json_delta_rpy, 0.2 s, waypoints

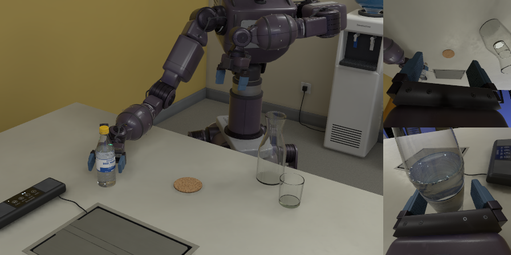R 696 -706 72, 94 -29 -17, -29 -96 0, 94. L 550 -234 296, 15 -18 -97, 81 58 2, 94. Camera 2257 -735 918, -89 19 -41, 20 98 2

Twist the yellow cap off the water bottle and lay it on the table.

{"right": {"position": {"x": -0.1, "y": 0.3, "z": 0.1}, "grip": 0.62}, "left": {"position": {"x": -0.1, "y": -0.2, "z": 0.1}}}
